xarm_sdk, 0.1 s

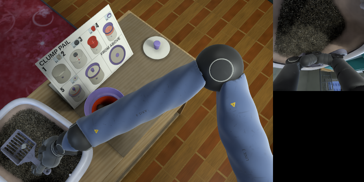R 808 156 149, 34 51 -79, -76 64 8, 0, tips 0 -1 164, 15 -26 118, -15 33 179. Base. Camera 444 -28 1173, 30 -26 -92, -65 -76 0
arm.set_servo_cartesian([807.9, 156.0, 149.2, 174.3, 37.4, -133.4])
arm.set_gripper_position(0)
arm.move_thumb(0.0, -1.4, 163.7)
arm.move_index(15.2, -25.6, 118.4)
arm.move_middle(-15.2, 32.6, 178.8)
base.move(0.0, 0.0, 0.0)

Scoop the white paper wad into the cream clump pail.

arm.set_servo_cartesian([825.0, 131.9, 148.4, 180.8, 44.4, -129.1])
arm.move_thumb(0.0, 2.8, 162.0)
arm.move_index(15.2, -25.6, 118.2)
arm.move_middle(-15.2, 17.5, 174.4)
base.move(0.1, 0.1, -0.2)
